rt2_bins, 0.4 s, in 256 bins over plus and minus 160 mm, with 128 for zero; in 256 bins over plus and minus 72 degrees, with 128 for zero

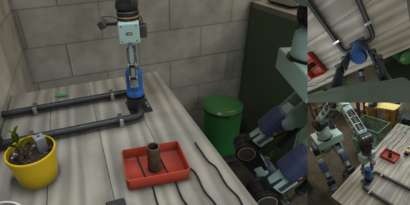R 614 83 117, -1 0 -100, 10 -100 0, 64. Base. Camera 500 890 497, 6 -86 -51, -100 -4 -5

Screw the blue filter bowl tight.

0 128 129 128 128 128 194 137 128 128 128
